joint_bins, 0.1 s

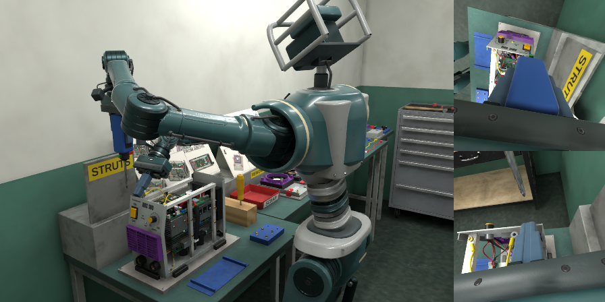R joints 74 -21 -76 42 -80 54 -48, 462 313 1059, -10 76 -64, 99 13 0, 0. L joints 115 59 -92 88 -77 109 -57, 462 352 1236, 0 -1 -100, 100 2 0, 43. Torso joints 489. Base. Camera -421 1026 1480, 59 -77 -26, -80 -60 -2

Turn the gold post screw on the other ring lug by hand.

128 128 128 127 128 128 127 30 128 128 128 128 128 128 128 75 128 128 128 128
